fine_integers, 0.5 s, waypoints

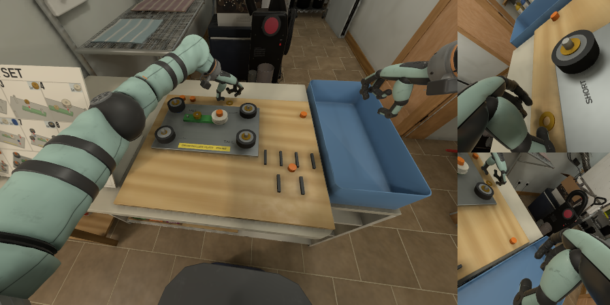R 527 -254 184, 0 0 -100, 94 34 0, 22, tips 13 16 90, 14 63 91, 5 37 62. L 720 84 33, 0 0 -100, -50 87 0, 23, tips 14 -14 90, 14 -64 91, 5 -37 62. Base. Head 7 42. Camera 195 9 446, 56 10 -82, 12 -99 -3
52693,-25386,18403,-18063,-25684,-36,2159,1330,1560,9048,1385,6301,9136,506,3656,6241,71979,8440,3268,-8078,30344,22,2345,1371,-1437,9049,1391,-6431,9124,533,-3654,6226,0,0,0,1272,7303

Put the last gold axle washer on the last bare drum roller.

52697,-25358,18406,-18061,-25682,-44,2152,1335,1593,9051,1386,6312,9141,507,3668,6203,72040,8423,798,-8085,30337,29,2378,1369,-1401,9073,1390,-6446,9129,534,-3655,6238,-2,-1,-2,1269,7305
